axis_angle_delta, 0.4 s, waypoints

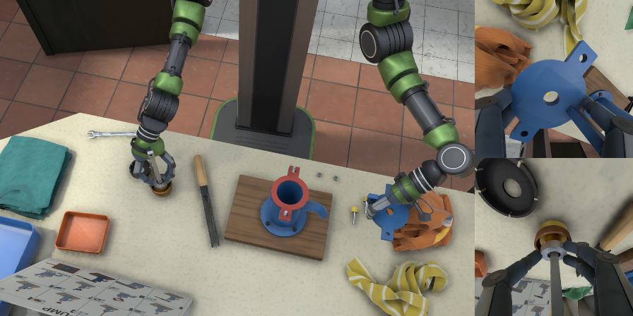R 523 -250 58, 39 26 -89, -54 84 1, 30, tips 0 -26 144, 12 22 145, -12 21 145. L 551 369 161, 12 -17 -98, 48 -85 20, 66, tips 0 43 143, 12 -41 145, -12 -39 145. Camera 1038 64 1277, -45 -8 -89, -18 98 1

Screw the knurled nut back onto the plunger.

right position: -0.1 0.2 -0.2; rotation: -0.02 0.00 -1.00 41.4; gripper: 1.5; thumb: 0.0 1.5 -0.4; index: 0.0 -1.1 -0.3; middle: 0.0 -0.9 -0.2
left position: -0.1 0.0 0.2; rotation: -0.44 -0.88 -0.19 0.1; gripper: 5.1; thumb: 0.0 -2.9 -0.6; index: 0.0 2.1 -0.2; middle: 0.0 1.4 -0.1
